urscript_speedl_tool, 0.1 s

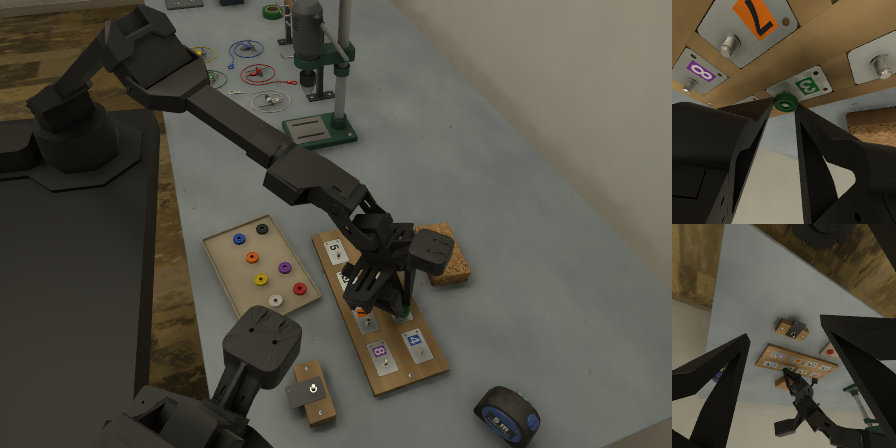R -65 450 98, 12 96 24, -89 0 45, 66. L 125 577 336, 46 85 -24, 49 -2 87, 21. Camera 612, 3 76 65, 100 -4 0

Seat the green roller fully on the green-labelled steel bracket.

speedl(in_tool([0.000, 0.000, 0.000, 0.00, 0.00, 0.00]), a=5) # right
rq_move(0) # right
speedl(in_tool([0.009, 0.000, 0.015, 0.00, 0.00, 0.00]), a=5) # left
rq_move(213) # left
